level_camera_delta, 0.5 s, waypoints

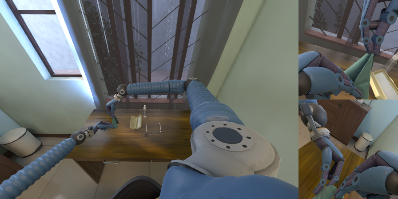R -282 574 562, 1 97 -25, -100 2 4, 0, tips 16 33 144, 15 46 143, 7 37 67, -9 35 58. L -295 659 523, 86 45 25, 29 0 -96, 0, tips 16 -35 144, 15 -48 144, 6 -37 77, -9 -36 57. Camera 766, 0 59 81, 100 0 0

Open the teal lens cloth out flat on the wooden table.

R495510517489521502501t500519498i503483492m501500500r500500500 L469496509492499523501t500481497i503519490m500500495r500500500
